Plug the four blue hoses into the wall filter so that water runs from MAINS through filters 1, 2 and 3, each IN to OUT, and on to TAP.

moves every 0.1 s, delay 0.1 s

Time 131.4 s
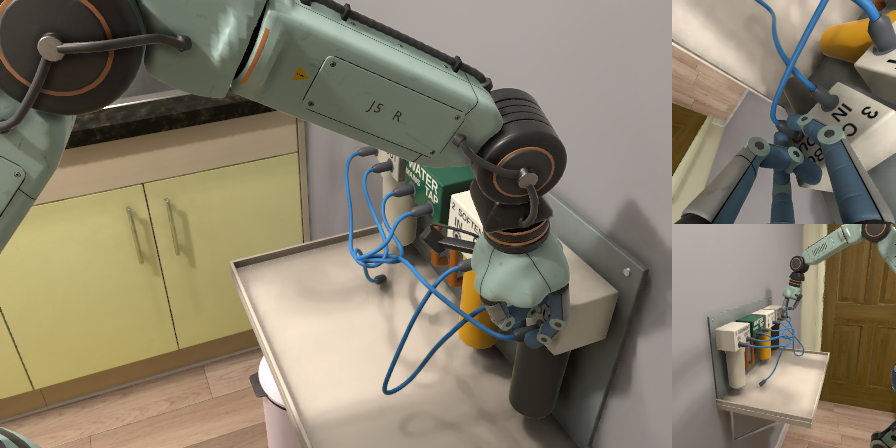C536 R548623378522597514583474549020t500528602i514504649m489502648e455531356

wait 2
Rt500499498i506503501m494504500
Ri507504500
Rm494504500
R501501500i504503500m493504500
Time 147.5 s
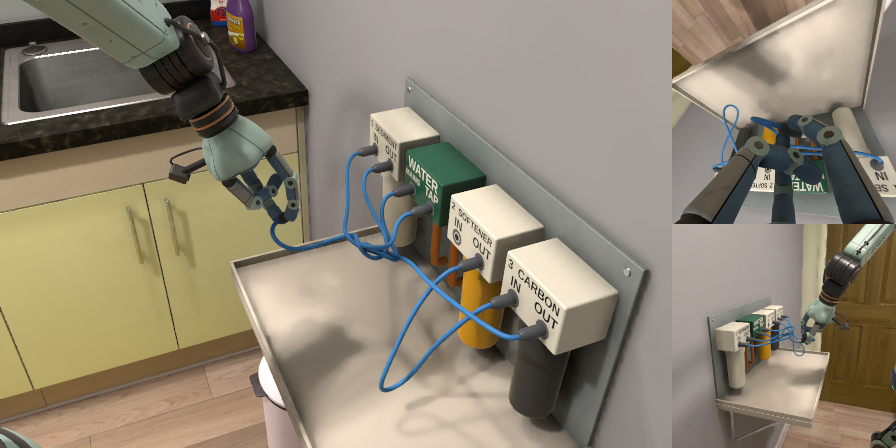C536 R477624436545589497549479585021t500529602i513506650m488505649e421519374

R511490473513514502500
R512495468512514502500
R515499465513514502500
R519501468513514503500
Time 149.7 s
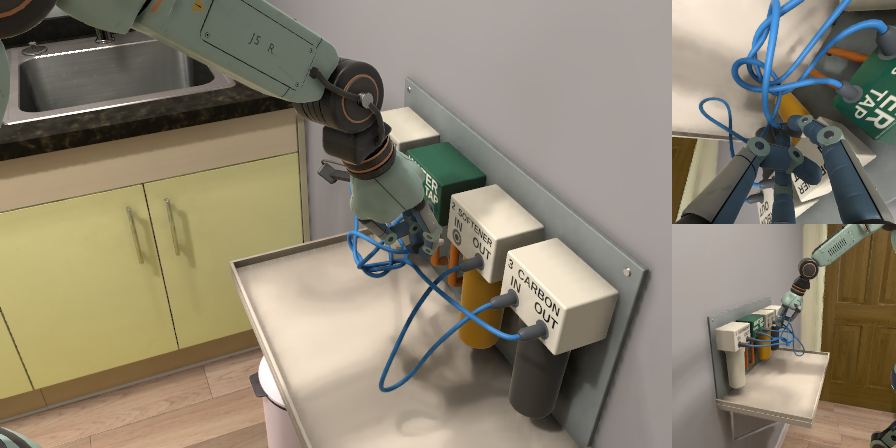C536 R523624418539591516584458535021t500529602i513506650m488505649e437522366

R512498504498494505500
R509499503499496504500
R506500502
R503500501500499500500
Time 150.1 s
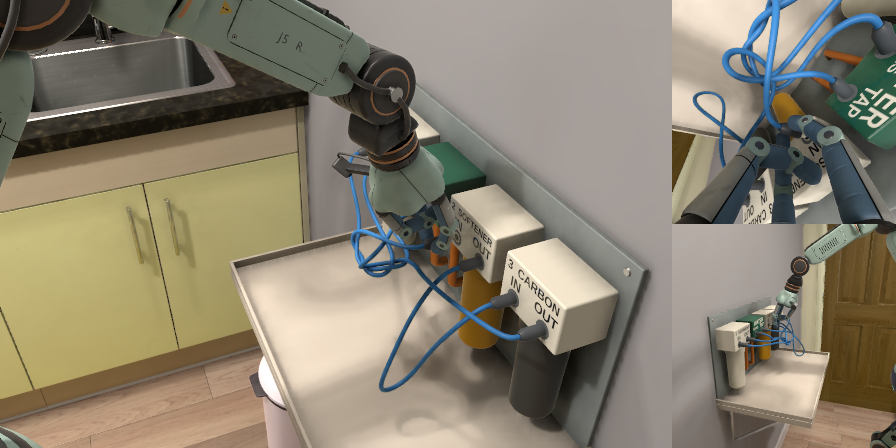C536 R527623419531594516584465542021t500528602i513506650m488505649e442525368

R503500501
R503500501
hold
hold
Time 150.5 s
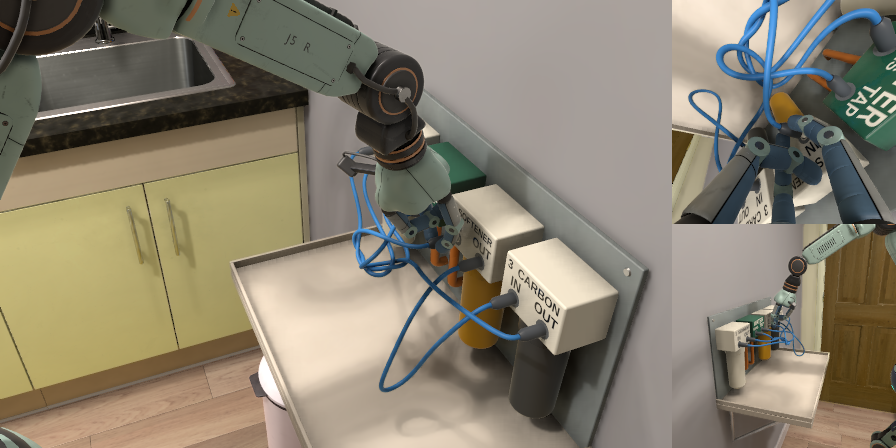C536 R528624420531594517583465543021t500529602i513506650m488505649e443526368

hold
hold
R504499501
R507499503
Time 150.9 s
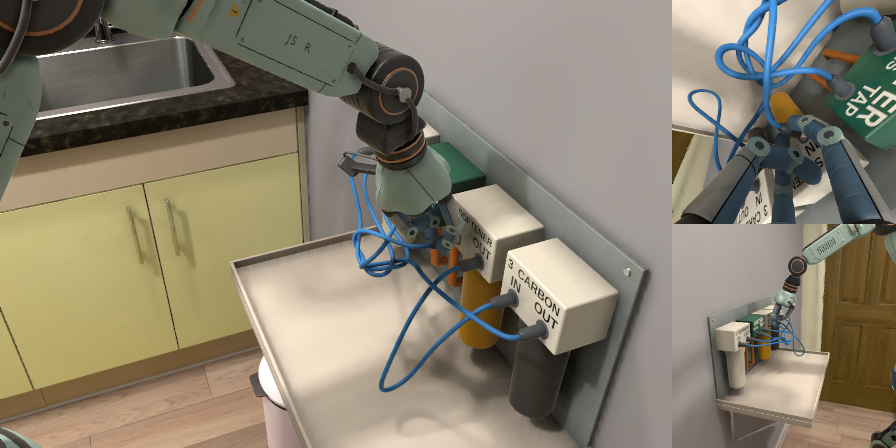C536 R528623420531594517583465543021t500528602i513506650m488505649e443526368

R508500503
R508501503
R506501502
hold
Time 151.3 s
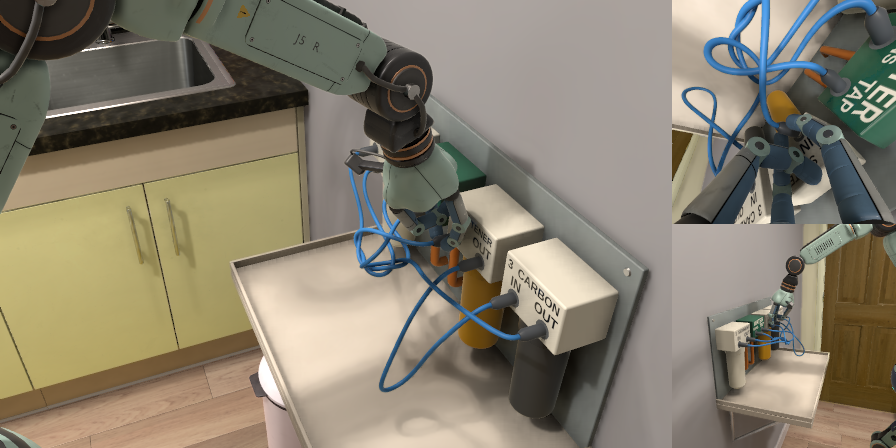C536 R531623421531594517583465543020t500529602i514502649m489501647e445528369

Rm505507499
Rt500499498m507509498
Rt500499497m506510497
Rm509508497
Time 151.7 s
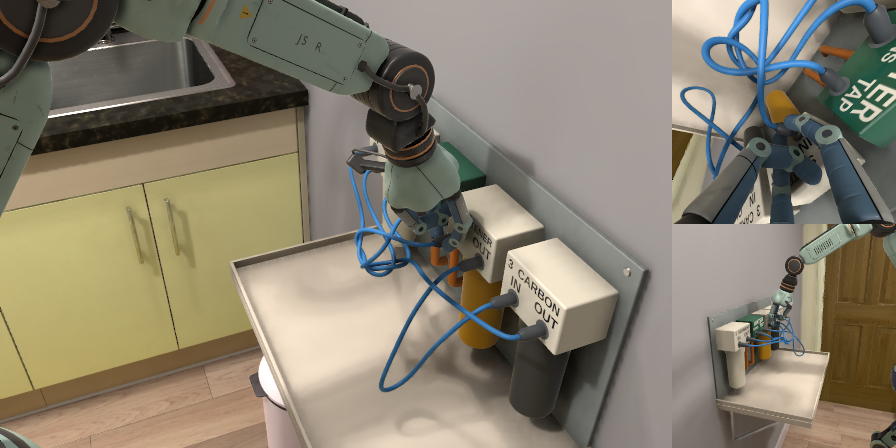C536 R531623421531594517583465543020t500528602i512502648m487502648e445528369

Rm513506495
Rm517503495
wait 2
Rt500501502i506504500m494504499
Rt500501503m494503499
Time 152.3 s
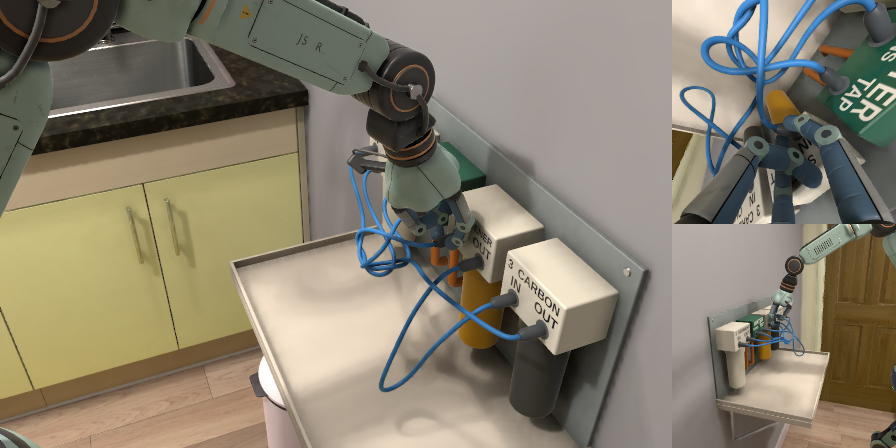C536 R531623421531594517583465543020t500528599i512501648m487505647e445528369

Ri506504500m494503499
Rt500499498i507504500m494503500
R500500500i502502500m495504501
Ri500500501m495505503
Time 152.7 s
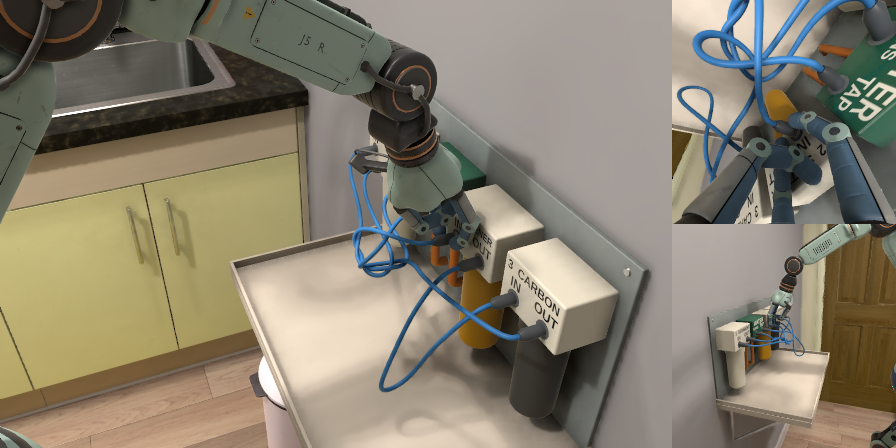C536 R531623421531594517583465543029t500528600i519506648m482507646e445528370

Rm497505503
Rm500504502
Rt500500501i499499500m502504502
Rm505504501
Rt500501502m506504500
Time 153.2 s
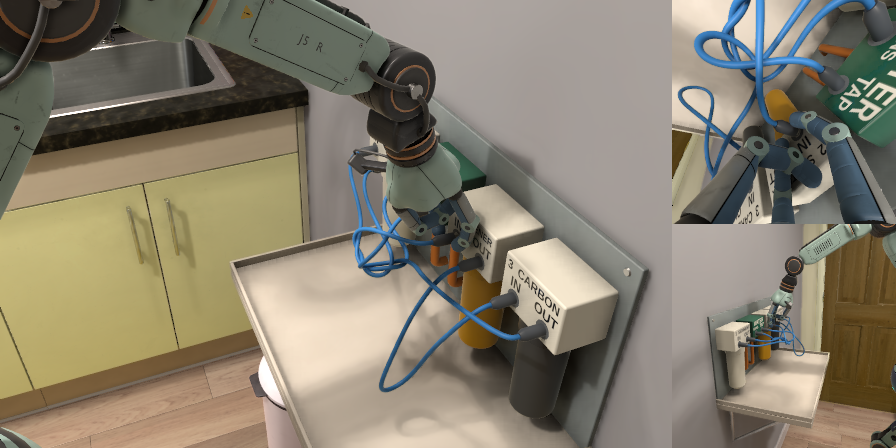C536 R531623421531594517583465543029t500527600i518505649m480509648e445528370

Rt500501502m507503498
R500501501500500499500t500501502m504503497
R495503499502502495500m500503498
R489505497504505490500m495502499
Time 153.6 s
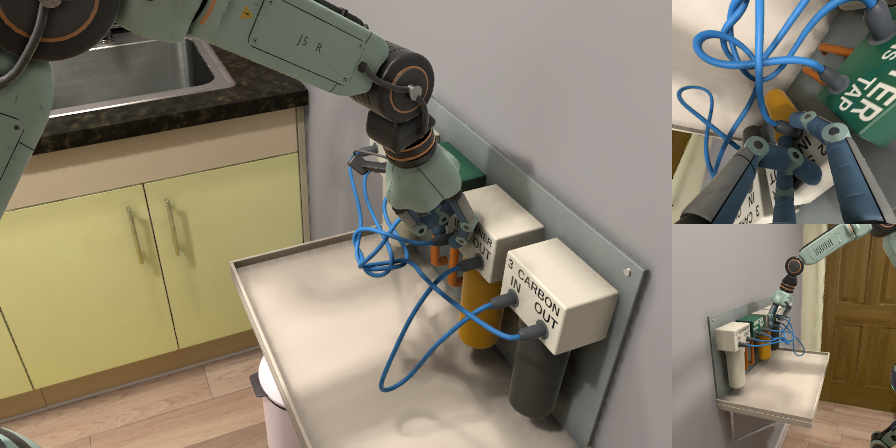C536 R531624421533593517583463542026t500528602i518505649m487510646e445528369

R486505496505506487500i500502499m494500500
R486504497505505488500i500504498m496499501
R491503499503502493500
Ri501503499m500500501
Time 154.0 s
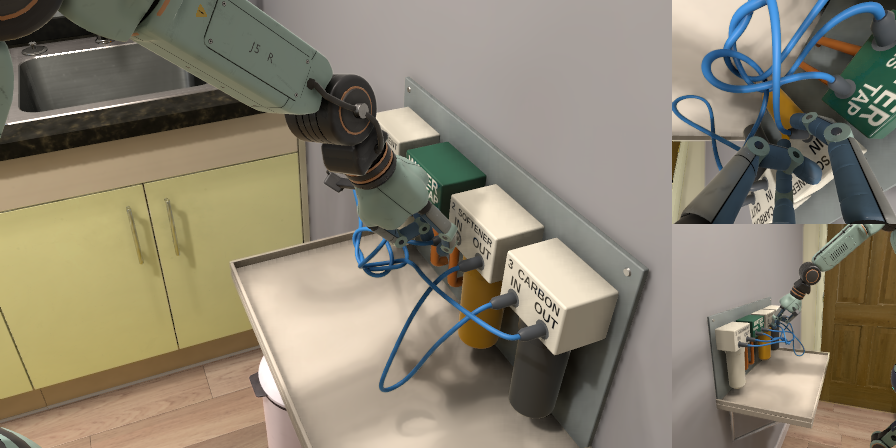C536 R526625420549585520578447533030t500529602i517507647m481510646e438523367

hold
Ri500502500
Ri493497500m507496500
Ri488494495m511494496
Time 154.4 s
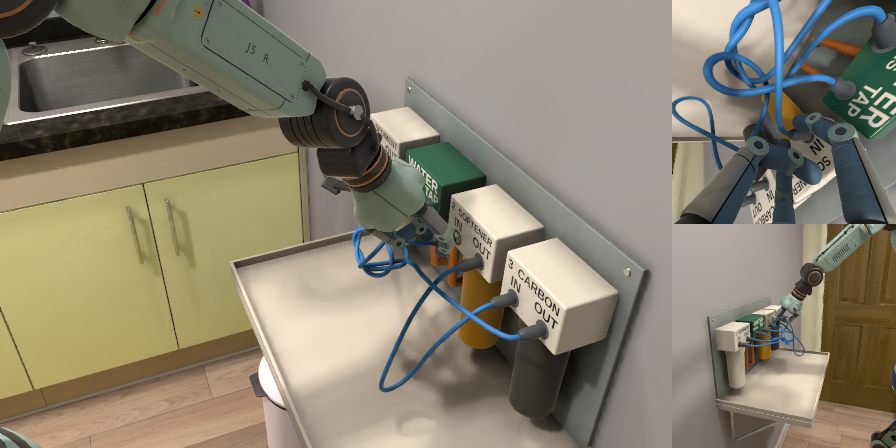C536 R526625420550584520578446532030t500529602i517509647m482510647e437522366

Ri488493494m512493495
Ri488493493m512493494
Ri488494493m512494493
Ri487494492m513494492
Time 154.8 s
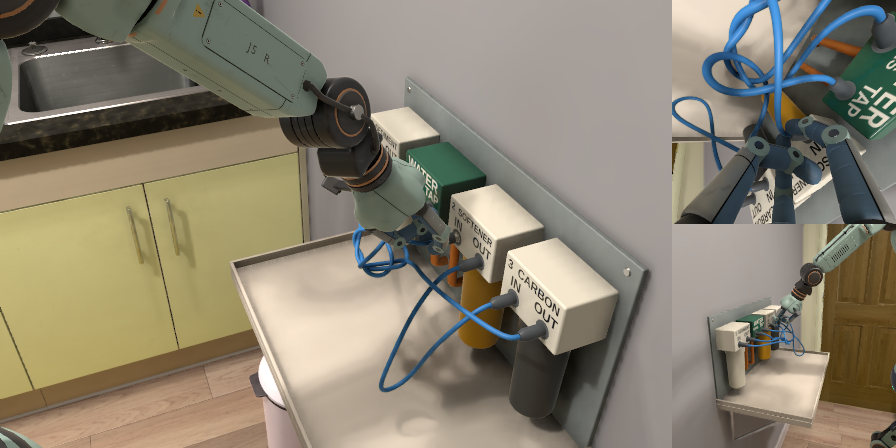C536 R527626420550584520578446532017t500529602i509504644m490504644e437523366

Ri488496493m512496493
Rt500499498i489497494m511497494
Rt500499497
Ri490498495
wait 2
R503499501
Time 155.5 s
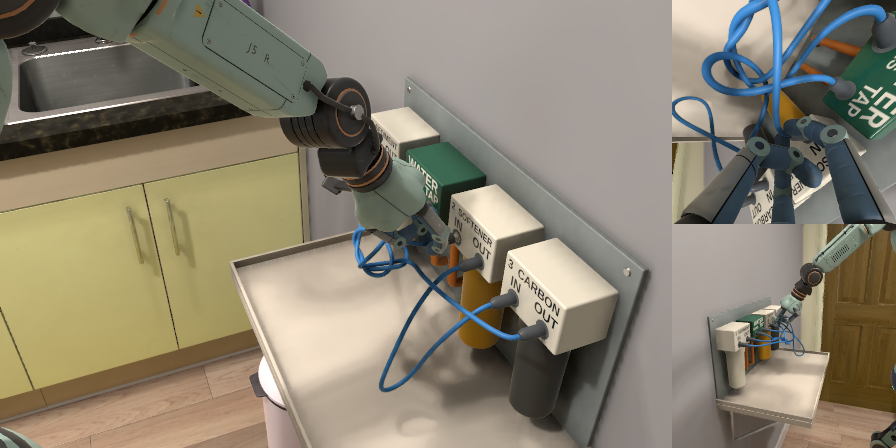C536 R526626420550584520578446532015t500528599i509503643m491503644e437523366

R508498501
R510498502
R511499504t500501503
R513500505t500501502i490503497m510503496
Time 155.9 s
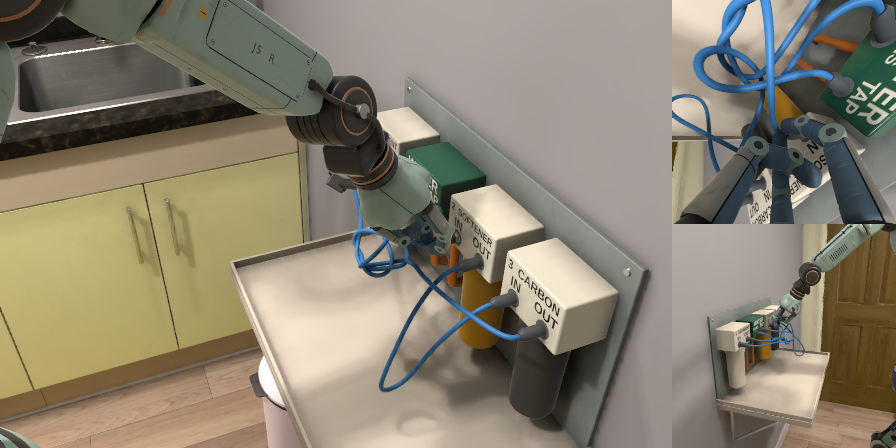C536 R528625420550584520578446533015t500528600i509498642m491498642e439524367

R514500505t500500499i491506498m509505498
R515500505m508507499
R515499506i492509500m508508499
R513499505i489508499m511508498
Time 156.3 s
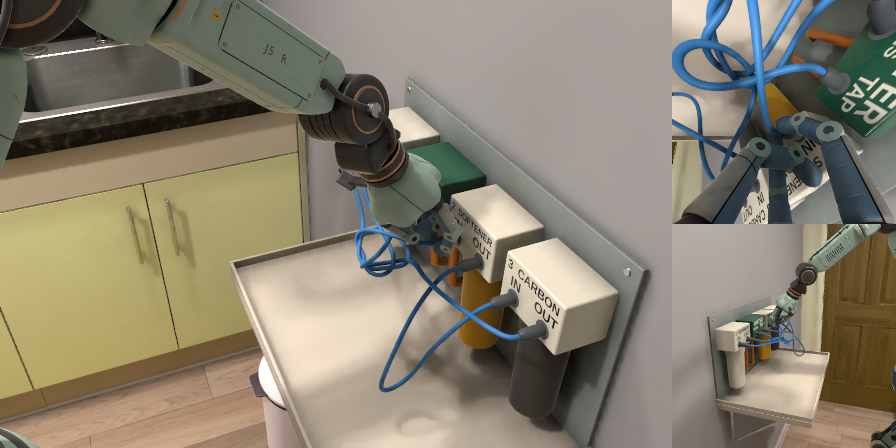C536 R531625421549585520578447533019t500528600i510492640m491493640e441525368

hold
hold
hold
R506500502
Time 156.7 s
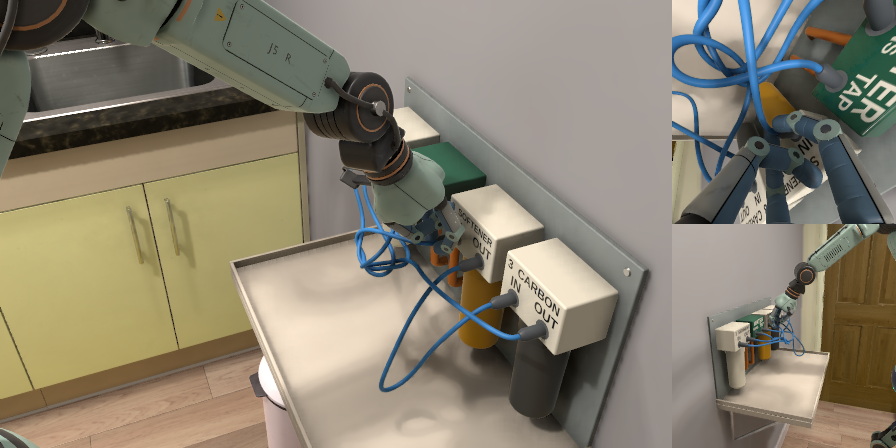C536 R532625422549585520578447533022t500528599i509489639m491489639e441525369

R501501500
R498501499
R496501498
R495501498
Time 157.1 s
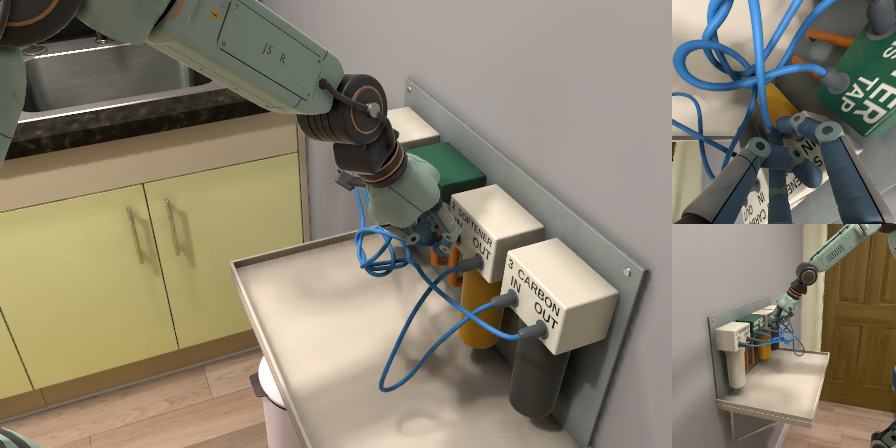C536 R530625421550584520578446533017t500528599i509495641m491495641e440524368

R494500497
R495500498i488501495m512501494
Ri487498493m513498492
Rt500500501m514496492
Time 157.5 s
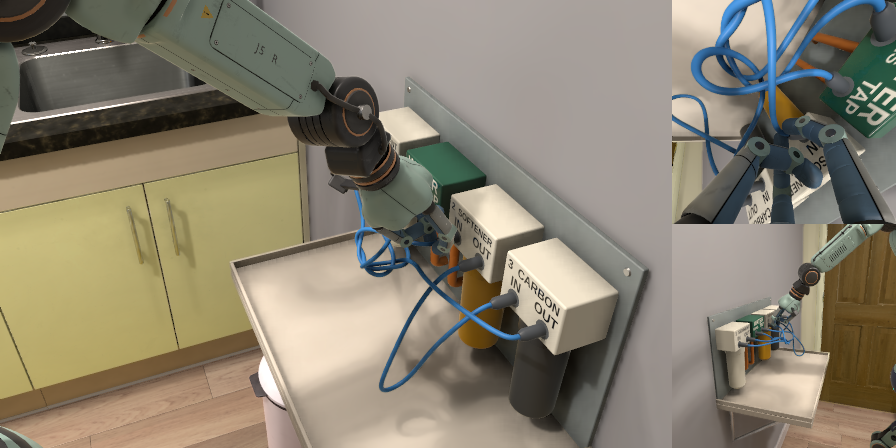C536 R529625420550584520578446532015t500528600i509501643m491501643e438523367

Ri487496492m514496491
Rt500500502i506504500m494504500
Rt500500502
Ri506504499m494504499
Rt500500498i506504499m494504499
Ri506505502m494505502
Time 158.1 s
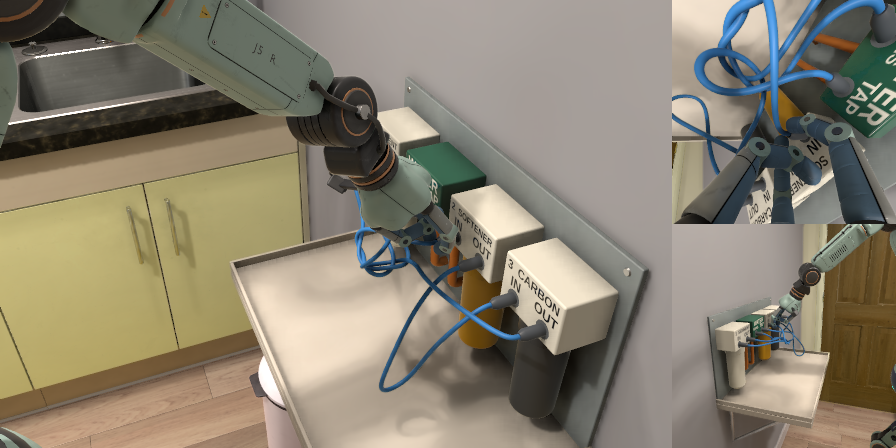C536 R528625420550584520578446532023t500528602i514505643m485505643e438523367

Rm496505504
Ri501503503m499503503
Ri500502502m501502502
Rt500500501
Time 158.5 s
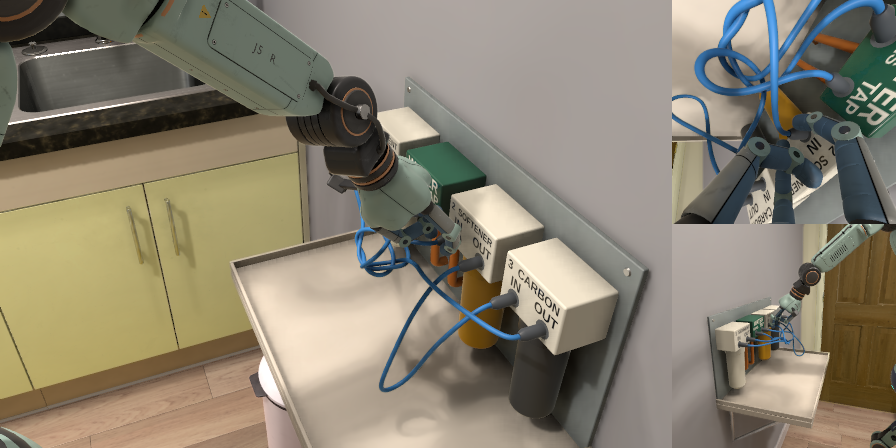C536 R528625420550584520578446532031t500528599i519510646m482511646e438523367

hold
Rt500500502
Rt500500502
hold
R499499499
R495493497
R489485495
R479478492
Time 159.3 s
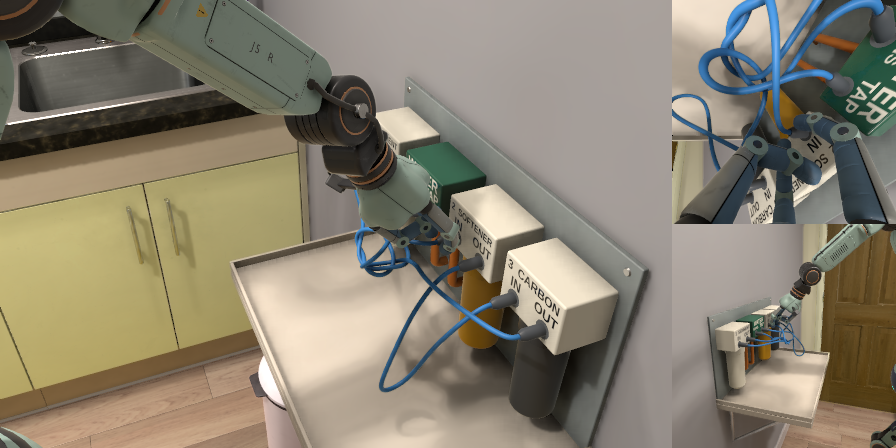C536 R527624420550584520578446532031t500528602i519510646m482511646e437522366

R472474490
R467472488
R467474487
R471478488
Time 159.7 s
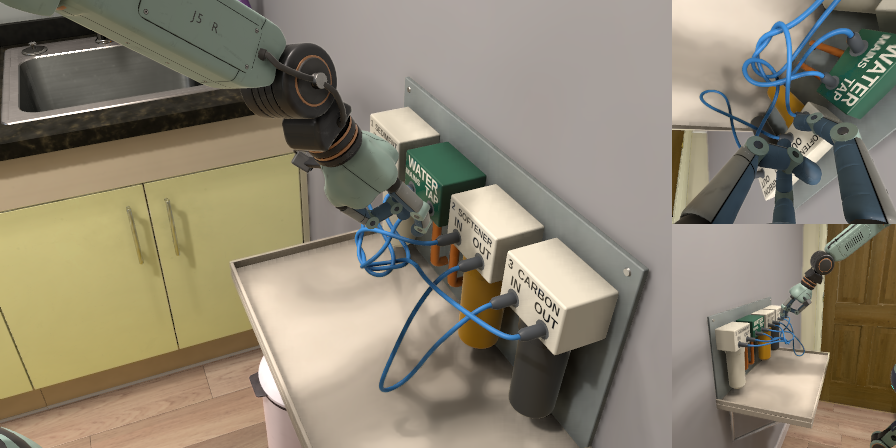C536 R514612414550584521577446532031t500528602i519510646m482511646e420515356

R475482490
R481488493
R486491495
R493496497
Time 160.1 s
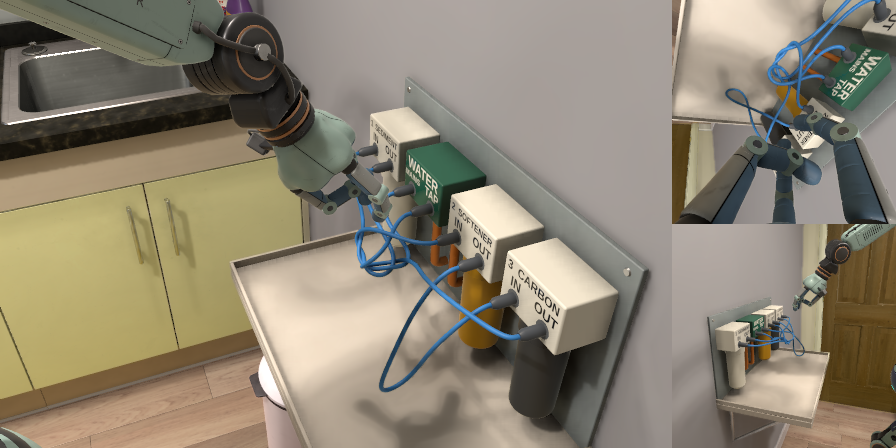C536 R505605410550584521577446532031t500528602i519510646m482511646e412512350

hold
hold
hold
Rt500489520
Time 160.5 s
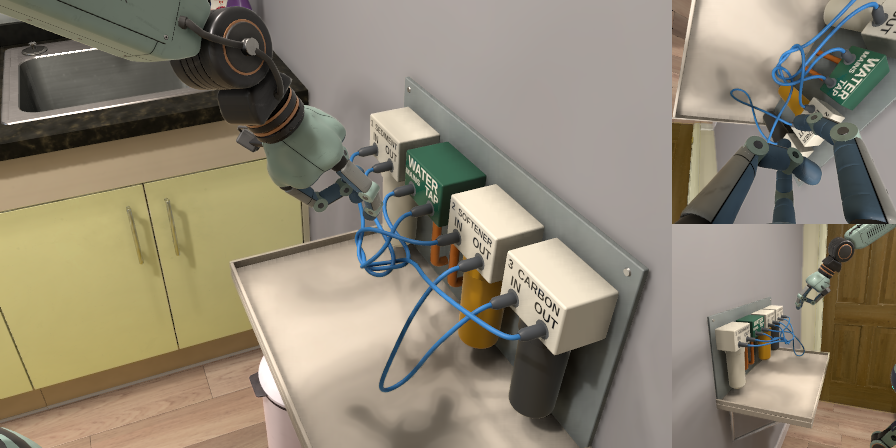C536 R503604410550584520578446532031t500528602i519510646m482511646e411512349

Rt500456541i510506501m489506501
Rt500436539i518511500m479512500
Rt500434524i526516501m470517500
Rt500448509i533519500m471516501
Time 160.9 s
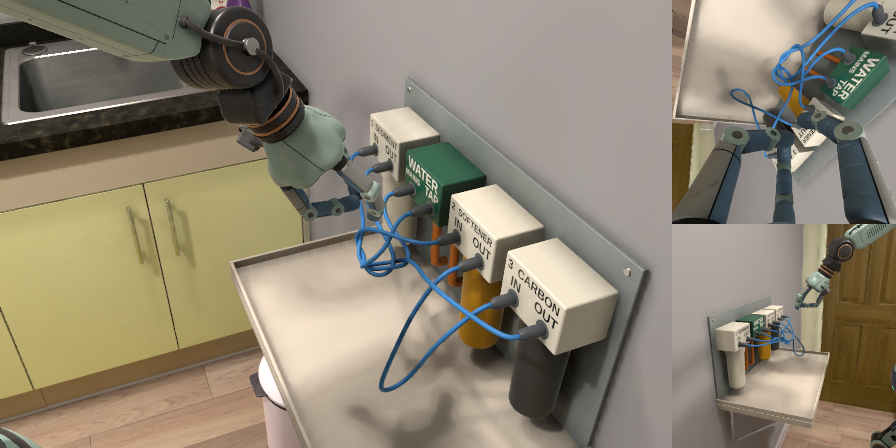C536 R503604410550584520578446532031t500491639i526515647m474516647e411512349

Rt500454502i536521499m466520499
Rt500467500i524514500m477513500
Ri512507499
Rt500493499i506503499m494504499
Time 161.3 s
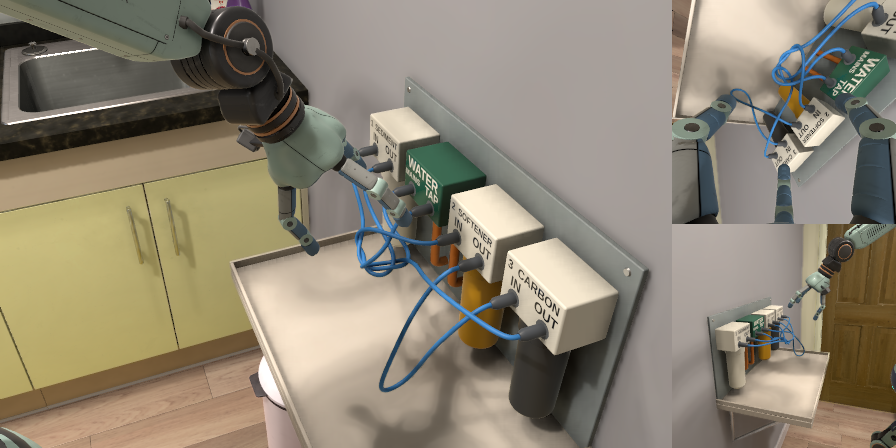C536 R503604410550584520578446532133t500427648i565538648m435537648e411512349

Rt500496499m497502499
Rt500496499
Rt500498499
Rt500501500
